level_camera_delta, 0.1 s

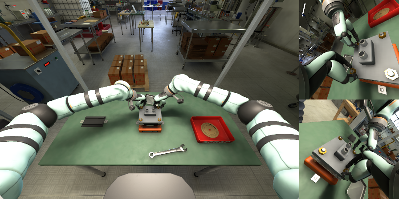R 55 474 385, 1 100 0, -100 1 5, 8, tips 15 25 104, 14 54 104, 6 38 53. L -49 475 388, 0 100 -1, -74 -1 -67, 11, tips 13 -22 104, 13 -57 105, 6 -36 61. Base. Head 0 42. Camera 597, 0 73 69, 100 0 0

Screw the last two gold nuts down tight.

R499501500500447500502t500498500i500500500m500499503 L499500502500452500501t499501500i500500500m500500501
